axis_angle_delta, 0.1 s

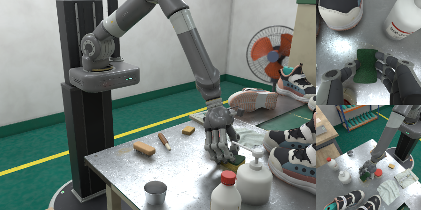R 709 147 815, 48 -4 -88, 11 -99 11, 42, tips 0 -35 177, 30 27 178, 0 30 179, -30 30 179. Camera 1273 -623 1351, -73 58 -35, 62 78 1

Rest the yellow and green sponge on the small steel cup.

position: 1.0 -2.3 -0.1; rotation: -0.78 0.27 -0.57 0.2; gripper: 2.7; thumb: 0.0 0.5 -0.2; index: 0.0 0.0 0.0; middle: 0.0 -0.3 -0.1; ring: 0.0 -0.3 -0.1
